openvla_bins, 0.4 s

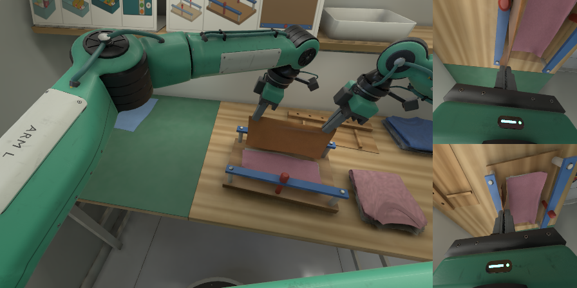R 319 -47 529, -27 61 75, -26 70 -66, 3. L 124 -87 567, -26 62 74, -26 70 -67, 2. Base. Head -6 46. Camera 515, 0 -69 -72

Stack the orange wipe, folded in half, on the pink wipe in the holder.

125 144 128 128 128 128 13 124 145 128 128 129 127 0 128 128 128 128 128
